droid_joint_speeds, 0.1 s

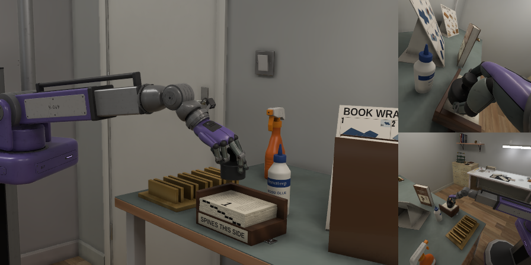R joints 12 98 137 0 -50 23, 802 -139 149, 26 18 -95, 85 -51 14, 57, tips 15 12 123, 24 84 123, 5 83 123, -8 28 64, -17 31 56. Torso joints 655. Base. Camera 1161 -1432 487, -32 93 -19, 94 33 1

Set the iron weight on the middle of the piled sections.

[0.14, -0.09, 0.098, 0.01, 0.04, -0.07, 0.54, 0.000, 0.000, 0.000, 0.000, 0.000, 0.000, 0.000, 0.000, 0.000, 0.000, 0.000, 0.000, 0.000, 0.000, 0.000, 0.000, 0.000, 0.000, 0.00]
